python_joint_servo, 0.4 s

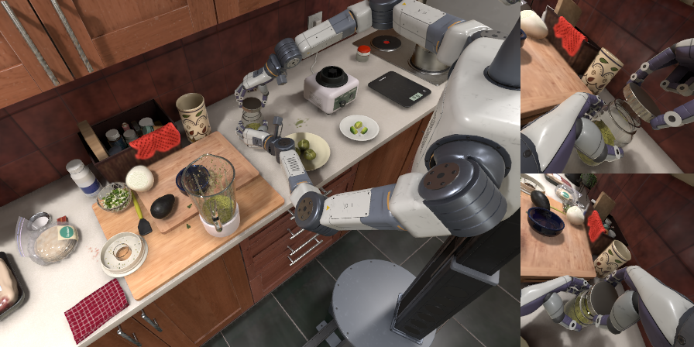R joints 90 39 -107 85 -115 35 -145, 687 -159 169, 12 1 -99, 89 44 12, 63, tips 16 12 125, 24 90 127, 6 90 125, -10 43 56, -22 42 51. L joints 41 -2 -67 54 130 29 -5, 692 -151 77, 49 -83 -26, -86 -51 0, 74, tips 15 -3 124, 21 -92 125, 4 -92 125, -13 -92 121, -27 -89 109. Torso joints 854. Base. Camera 187 625 882, 35 -54 -77, -88 -47 -7
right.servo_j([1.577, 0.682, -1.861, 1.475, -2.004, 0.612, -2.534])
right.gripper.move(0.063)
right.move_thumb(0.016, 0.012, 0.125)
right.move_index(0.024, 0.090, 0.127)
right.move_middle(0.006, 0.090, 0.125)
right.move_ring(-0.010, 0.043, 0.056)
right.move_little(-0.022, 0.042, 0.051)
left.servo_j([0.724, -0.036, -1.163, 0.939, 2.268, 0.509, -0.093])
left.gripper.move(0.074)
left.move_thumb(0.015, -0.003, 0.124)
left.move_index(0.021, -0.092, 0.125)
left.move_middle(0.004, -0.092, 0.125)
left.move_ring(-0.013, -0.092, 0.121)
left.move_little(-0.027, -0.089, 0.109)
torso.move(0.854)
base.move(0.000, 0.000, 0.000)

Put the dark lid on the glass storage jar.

right.servo_j([1.548, 0.709, -1.854, 1.514, -2.120, 0.574, -2.459])
right.gripper.move(0.048)
right.move_thumb(0.018, 0.054, 0.112)
right.move_index(0.022, 0.075, 0.128)
right.move_middle(0.006, 0.060, 0.118)
right.move_little(-0.021, 0.041, 0.052)
left.servo_j([0.724, -0.036, -1.162, 0.939, 2.271, 0.509, -0.094])
left.gripper.move(0.059)
left.move_thumb(0.018, -0.049, 0.115)
left.move_index(0.021, -0.066, 0.124)
left.move_middle(0.004, -0.078, 0.123)
left.move_ring(-0.012, -0.085, 0.121)
